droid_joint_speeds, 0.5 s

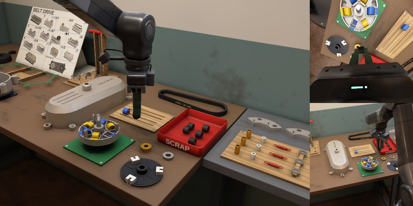R joints 27 41 81 0 58 60, 494 -295 121, -1 1 -100, 100 5 -1, 17. Torso joints 489. Camera -243 -365 497, 90 3 -43, 4 -100 2

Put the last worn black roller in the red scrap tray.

[0.26, 0.43, -0.61, 0.00, 0.18, -1.89, 1.00, 0.000]
